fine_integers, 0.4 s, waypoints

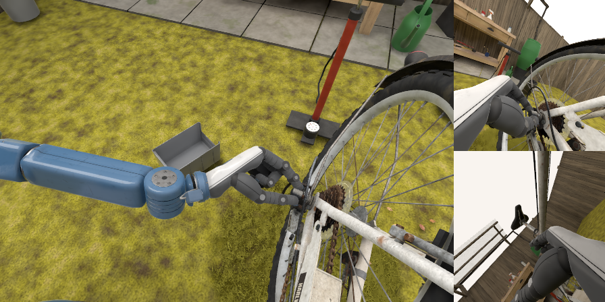R 474 -110 776, 25 93 28, 90 -33 28, 136, tips 21 -16 175, 30 149 177, 6 149 178, -18 150 173, -40 147 146. L 764 222 442, 68 -61 -41, -72 -66 -21, 1, tips 25 -51 177, 22 -84 178, 10 -63 90, -14 -59 80, -31 -59 73. Camera 544 34 976, 20 54 -82, 93 -37 -2
47365,-11042,77625,-10573,-10958,-17861,13630,2128,-1552,17526,2989,14851,17696,567,14920,17793,-1776,14975,17268,-3985,14706,14584,76449,22236,44190,21492,-11305,15301,123,2481,-5132,17655,2220,-8444,17780,950,-6325,9021,-1448,-5947,8016,-3113,-5936,7266

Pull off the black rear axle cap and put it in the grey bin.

47283,-11016,77670,-10570,-10970,-17864,13630,2120,-1548,17527,2995,14843,17699,560,14914,17796,-1782,14968,17270,-3988,14701,14588,74692,23819,44776,21458,-11319,15314,0,2623,-9150,15842,2970,-4606,15989,950,-6445,8907,-1470,-6105,7944,-3049,-5918,7284
